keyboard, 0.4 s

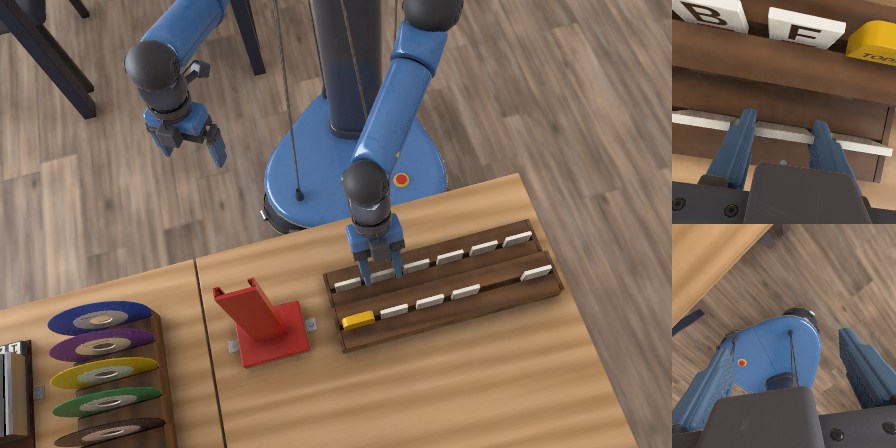R -329 904 538, -1 100 -8, -96 1 27, 94. L 5 1063 351, 11 91 -40, -97 0 -25, 49. Base. Camera 1107, -7 92 39, 100 8 0

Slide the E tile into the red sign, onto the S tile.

L> a1 r29 x9
